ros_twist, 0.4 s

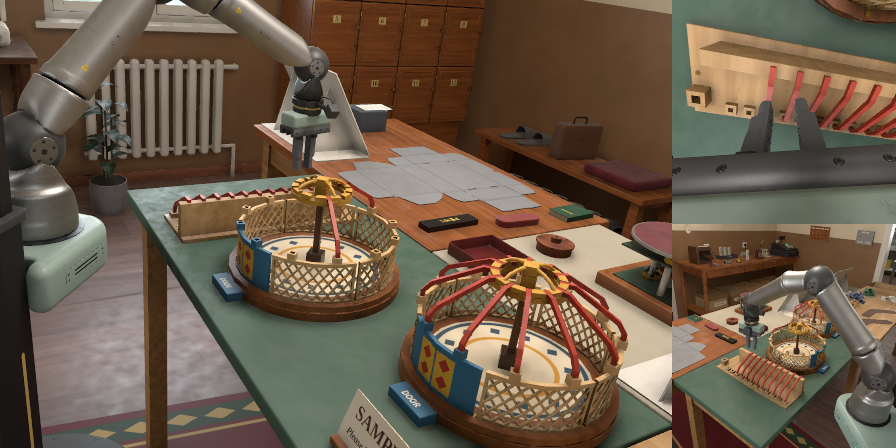R 438 -404 125, 0 1 -100, -82 57 1, 22. Base. Camera -963 -712 596, 91 14 -39, 19 -98 10

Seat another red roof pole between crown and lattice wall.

twist: {linear: {x: 0.113, y: 0.047, z: -0.194}, angular: {x: -0.01, y: 0.00, z: -0.55}}
gripper: {position: 0.022}
cmd_vel: {linear: {x: 0.000, y: 0.000}, angular: {z: 0.000}}
